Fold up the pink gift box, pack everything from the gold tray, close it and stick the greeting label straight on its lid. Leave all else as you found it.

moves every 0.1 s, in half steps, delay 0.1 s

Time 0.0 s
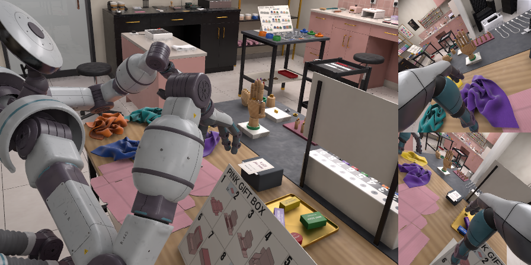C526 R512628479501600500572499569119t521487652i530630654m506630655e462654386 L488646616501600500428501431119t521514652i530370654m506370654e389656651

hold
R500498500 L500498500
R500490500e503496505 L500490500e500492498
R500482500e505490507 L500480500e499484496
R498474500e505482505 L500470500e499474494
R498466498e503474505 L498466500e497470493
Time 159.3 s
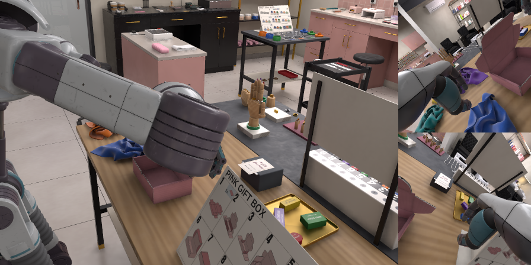C526 R505651493502599486598501521040t522528653i530588655m505589655e495566384 L433654603520598503403520484030t521468653i530417654m506417654e293580643

hold
hold
hold
hold
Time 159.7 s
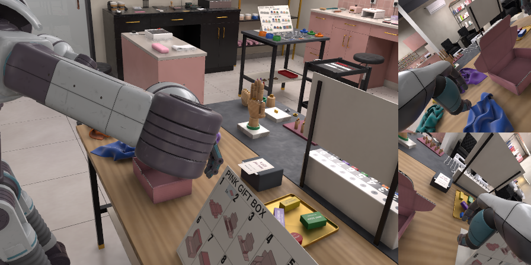C526 R503650491503599487598500521040t522528653i530588655m505589655e494566383 L431653601521598504404521484030t521468653i530417654m506417654e292580643

hold
hold
hold
R544516502t500497500i500502500m500502500
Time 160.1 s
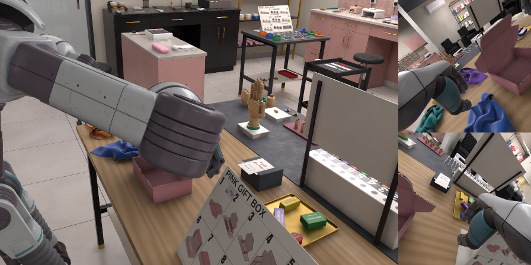C526 R503650492503599487598500521040t522528653i530588655m505589655e494566383 L432653602520598504404521484030t521468653i530417654m506417654e292580643

R586530503498504499500t500494500i500506500m500506500
R604536503496512500500t500494500i500506500e513502522
R604536503493518501500e521504538
R604534503492522498500e524508546
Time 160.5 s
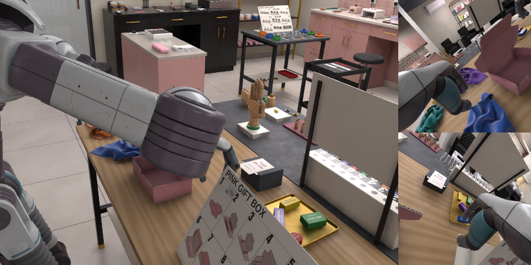C526 R518655492502599484599500517049t521523653i530593655m505593655e495567386 L432653602520598504404521484030t521468653i530417654m506417654e292580643

R601534504492524498500e523512552
R601534504492524498500e523514556
R604534503492524498500e524516559
R602538502492524498500e524520564
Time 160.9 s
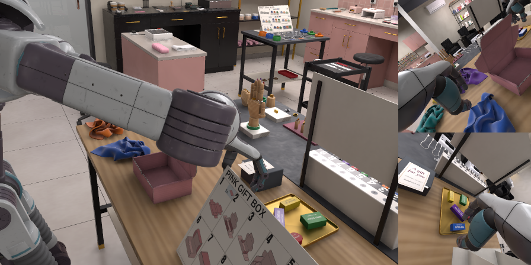C526 R540662493499598478600501500052t521522653i530594655m505594655e501569397 L432653602520598504404521484030t521468653i530417654m506417654e292580643

R602534502492522498500e521520564
R602532502495514497500e515518559
R593532502e510516547
R558518500499500497500
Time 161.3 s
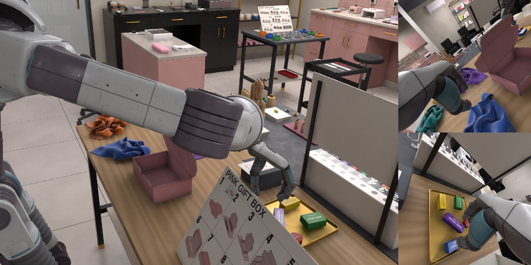C526 R562670493494596473599501485052t521522653i530594655m505594655e505573410 L432653602520598504403521484030t521468653i530417654m506417654e292580643

R521508499
hold
hold
R504542500
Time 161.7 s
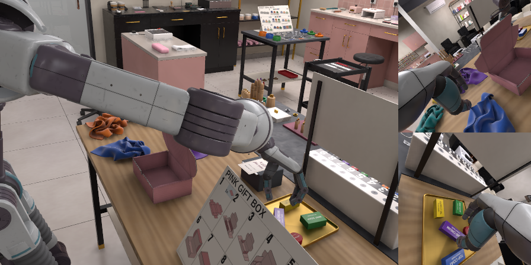C526 R570673493495596473599501484052t521522653i530594655m505595655e506574414 L432653602520598504404521484030t521468653i530417654m506417654e292580643

R510582498
R505578498e498536521
R504542500e501516512
R502528501e498512508
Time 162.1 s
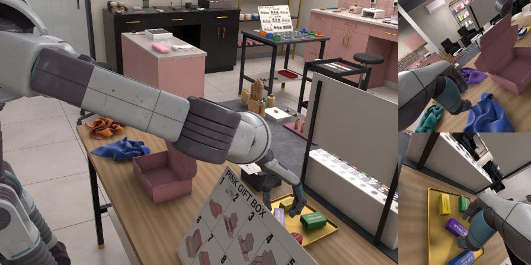C526 R571685493495596472599501484052t521522653i530594655m505595655e505580417 L432653602520598504403521484030t521468653i530417654m506417654e292580643

R496530498e496516507
R498516499
hold
hold
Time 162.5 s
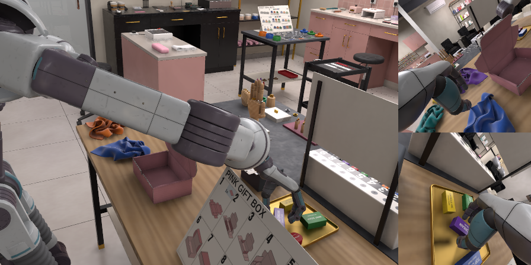C526 R571690493495596473599500485052t521522653i530594655m505595655e505583419 L432653602520598504404521484030t521468653i530417654m506417654e292580643

Rt500502500i500498500m500498500
R500500500t500506500i500495500m500495500
hold
Ri500495500m500495500
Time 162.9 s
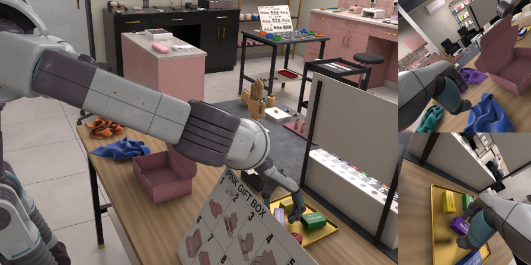C526 R571690493496596473599500485048t521524653i530592655m505593655e505583419 L432653602520598504404521484030t521468653i530417654m506417654e292580643

Rt500503500i500495500m500495500
Rt500503500i500495500m500495500
Ri500495500m500495500
Rt500503500i500495500m500495500
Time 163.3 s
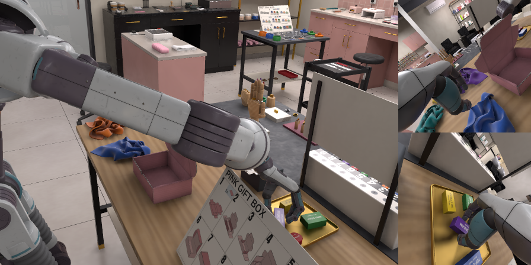C526 R571690493496596473599500485037t522528653i530586655m505586655e505583419 L432653602520598504404521484030t521468653i530417654m506417654e292580643

Rt500503500i500495500m500495500
Rt500503500i500495500m500495500
Rt500499500i500498500m500494500
Rt500503499i500498499m500499499
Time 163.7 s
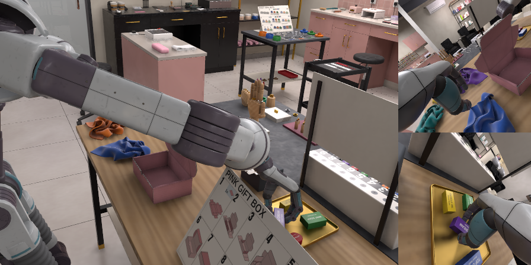C526 R571690493496596473599500485030t522531653i530581655m505581655e505583419 L432653602520598504404521484030t521468653i530417654m506417654e292580643

Rt501510498i500495498m501498498
Rt501517496i500491497m501497498
Rt501517496
R500494500i500490497m500495498
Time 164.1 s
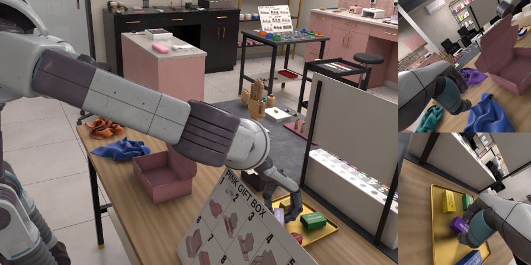C526 R571690493496596473599500485027t522532653i530580654m506580654e505583419 L432653602520598504404521484030t521468653i530417654m506417654e292580643

R500488500t501515497
R502472501m500494498
R500458500
R500438500e505466482
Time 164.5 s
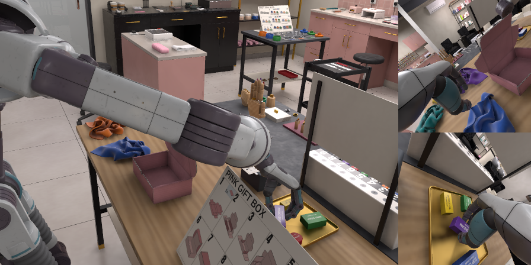C526 R571686493496596473599500485027t522532653i530580654m506580654e505582418 L432653602520598504404521484030t521468653i530417654m506417654e292580643

R500432500e505464482
R502454501e503476490
R498486499
hold
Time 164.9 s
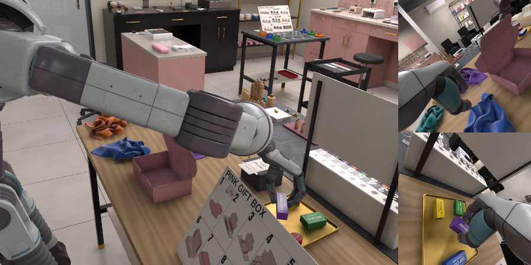C526 R571675493496596473599500485027t522532653i530580654m506580654e506575414 L432653602520598504404521484030t521468653i530417654m506417654e292580643

hold
hold
hold
R466476505500484500500
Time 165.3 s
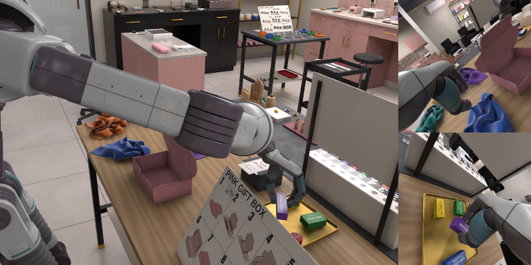C526 R571675493496596473599500485027t522532653i530580654m506580654e506575414 L432653602520598504404521484030t521468653i530417654m506417654e292580643

R433452509500468500500
R419438509500456500500
R416442507500448500500e481460430
R416444507502446501500e478460428
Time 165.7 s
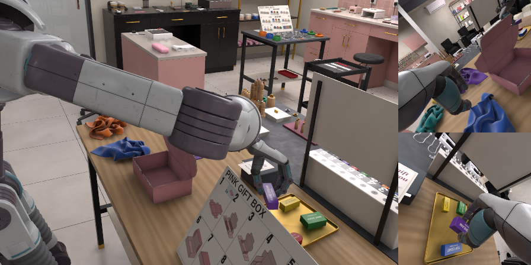C526 R558665495503596472599499510027t522532653i530580654m506580654e504571405 L432653602520598504404521484030t521468653i530417654m506417654e292580643

R416448507501446503500e474464431
R413454508501446503500e473470435
R411456507501446503500e471474438
R407468507499446502500e471480443
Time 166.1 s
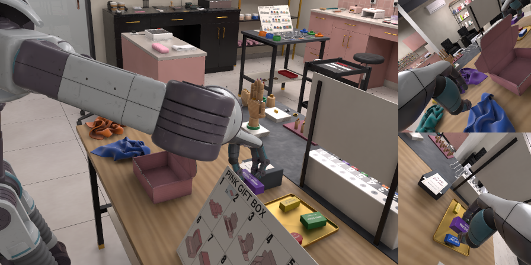C526 R539655497514596476587499549027t522532653i530580654m506580654e498563390 L432653602520598504404521484030t521468653i530417654m506417654e292580643

R407472507501446503500e469482446
R402486507501446503500e471486452
R401498506501446503500e472492457
R402510507501446503500e475498465
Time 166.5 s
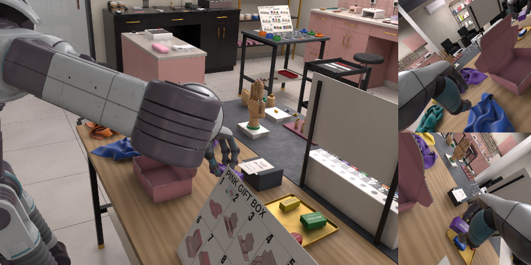C526 R519650498523596483561500580027t522532653i530579654m506580654e492559379 L432653602520598504404521484030t521468653i530417654m506417654e292580643

R404518508501446503500e480500472
R406522513501446503500e488500485
R409526521499446502500e499504497
R417528532499446502500e513500518
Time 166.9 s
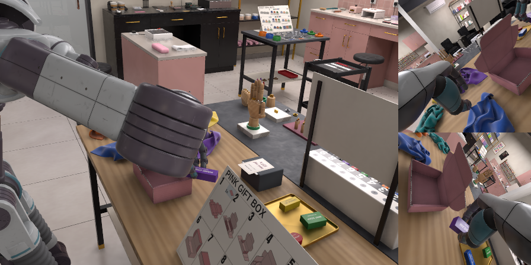C526 R498654501528596493525500597027t522532653i530579654m506580654e488559373 L432653602520598504404521484030t521468653i530417654m506417654e292580643

R422534544501444503500e528500539
R431530557501444503500e541494561
R440532566501446503500e551488582
R451530574501446503500e559478606
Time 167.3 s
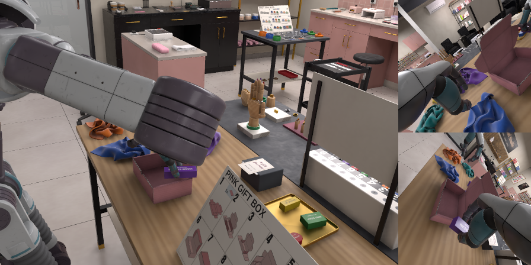C526 R482660512528596504484500599027t522532653i530579654m506580654e494559381 L432653602520598504404521484030t521468653i530417654m506417654e292580643

R459532578499448502500
R464540580499466502500
R468546576t502516496i499491498m500495498
R477566555501498503500
